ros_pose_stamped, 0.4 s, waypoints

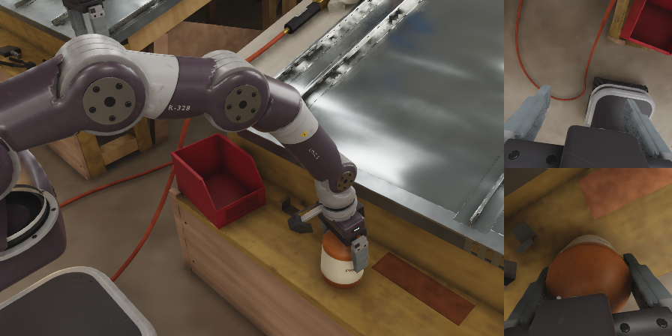R 573 -351 377, 19 -6 -98, -30 -95 0, 90. L 430 275 724, 0 0 -100, 0 -100 0, 94. Camera 25 -685 1051, 54 60 -59, 71 -70 -5
right_pose: {position: {x: 0.5732, y: -0.3507, z: 0.3768}, orientation: {x: 0.984, y: -0.150, z: 0.099, w: 0.016}}
right_gripper: {position: 0.0901}
left_pose: {position: {x: 0.4299, y: 0.2748, z: 0.7244}, orientation: {x: -1.000, y: 0.000, z: -0.001, w: 0.000}}
left_gripper: {position: 0.0940}

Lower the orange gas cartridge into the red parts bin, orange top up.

right_pose: {position: {x: 0.5683, y: -0.3492, z: 0.4060}, orientation: {x: 0.984, y: -0.150, z: 0.098, w: 0.016}}
right_gripper: {position: 0.0801}
left_pose: {position: {x: 0.4300, y: 0.2747, z: 0.7244}, orientation: {x: -1.000, y: 0.000, z: -0.001, w: 0.000}}
